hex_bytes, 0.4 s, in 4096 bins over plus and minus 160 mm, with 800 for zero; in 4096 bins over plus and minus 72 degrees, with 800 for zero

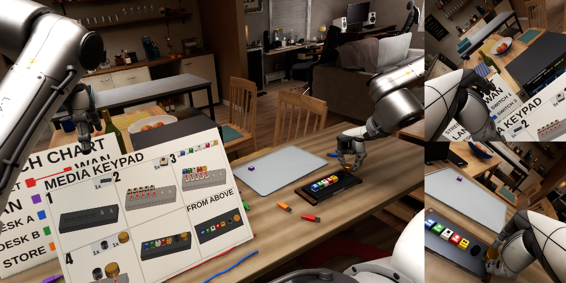R 369 453 667, 0 100 0, -38 0 93, 12, tips 15 30 134, 16 68 135, 7 49 68, -11 47 60. L -277 184 475, 0 100 0, 35 0 -94, 104, tips 9 10 133, 25 -112 135, 7 -113 135, -11 -113 131. Base. Camera 516, -5 43 90, 99 13 0

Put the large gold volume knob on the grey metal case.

8027FF83A800800800FFF800800800800800800800800800800800800800800800800800800000800800800800800800800800800800800800800800800
